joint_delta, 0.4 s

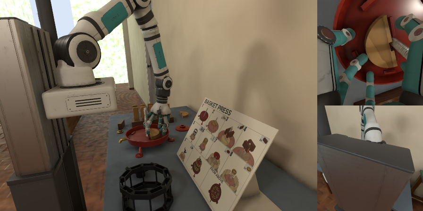R joints -37 47 116 15 26 -84, 362 264 78, -19 -1 -98, -29 96 5, 108, tips 0 -55 147, 73 -23 146, 46 61 146, -32 44 147, -12 -4 148. Torso joints 785. Base. Camera 172 -700 470, 20 95 -26, 97 -22 -7

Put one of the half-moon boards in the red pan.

R494496510506493500500t500500500i500500500m500501501r500500500l499500499 B500500500
